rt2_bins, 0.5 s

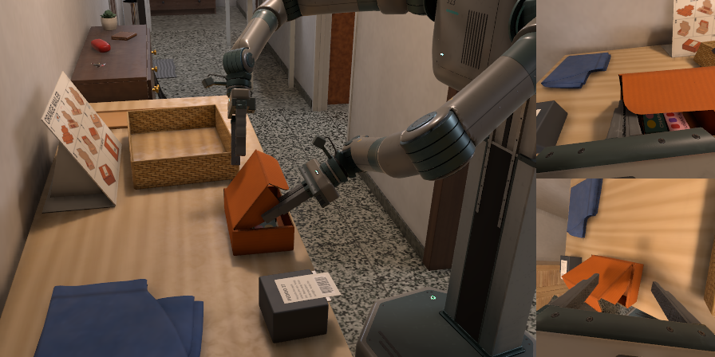R 625 -216 145, 22 55 -81, -16 -80 -58, 121. L 636 18 95, 83 -16 -54, -17 -99 4, 2. Base. Camera 1075 1108 788, -33 -83 -45, -93 37 0

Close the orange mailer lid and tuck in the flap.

0 132 167 108 136 135 131 14 128 128 128 129 128 127 255 128 128 128
